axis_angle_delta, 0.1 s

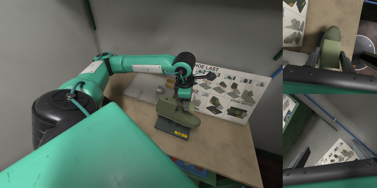R 607 -243 380, 91 40 7, 34 -67 -66, 110. L 491 158 237, 15 -29 -95, -90 -45 0, 53. Base. Head 47 49. Camera 108 57 690, 44 48 -76, 73 -68 0

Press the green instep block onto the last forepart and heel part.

right position: 0.0 0.0 0.0
left position: -0.6 0.5 -2.1; rotation: -0.02 0.01 -1.00 1.2; gripper: 4.3
base: 0.0 0.0 0.0
